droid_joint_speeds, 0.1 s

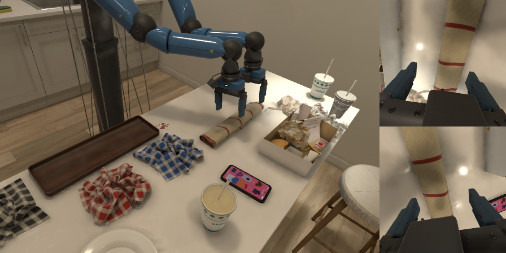R joints -27 46 47 -6 -82 -62, 667 63 1033, 21 0 -98, 98 0 21, 94. L joints 0 32 73 0 -92 -90, 668 212 1033, 21 -1 -98, -98 1 -21, 94. Torso joints 832. Base. Camera 1044 -642 1560, -49 61 -63, 73 68 9

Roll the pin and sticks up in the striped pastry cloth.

[-0.02, -0.03, 0.02, 0.00, 0.00, 0.02, 0.00, 0.00, -0.03, 0.02, 0.00, 0.01, 0.00, 0.00, 0.000, 0.000, 0.000, 0.00]
